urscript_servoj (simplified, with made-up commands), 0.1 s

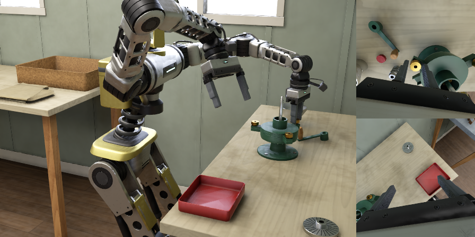R joints 149 32 -117 128 106 -82 -68, 366 -152 1092, 44 -25 -86, -50 -87 0, 110. L joints 99 46 -105 82 97 -83 -163, 514 276 918, 0 0 -100, -31 -95 0, 36. Torso joints 375. Base. Camera 637 -1287 1425, -34 88 -32, 93 36 0
right: servoj([2.6004, 0.5611, -2.0474, 2.2313, 1.8512, -1.4309, -1.1799])
right: rq_move(0)
left: servoj([1.7316, 0.8039, -1.8250, 1.4394, 1.6972, -1.4537, -2.8423])
left: rq_move(172)
set_torso([0.375])
set_base([0.000, 0.000, 0.0000])

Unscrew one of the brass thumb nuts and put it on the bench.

left: servoj([1.7299, 0.8102, -1.8209, 1.4423, 1.6993, -1.4506, -2.8572])
set_base([0.000, 0.000, 0.0001])
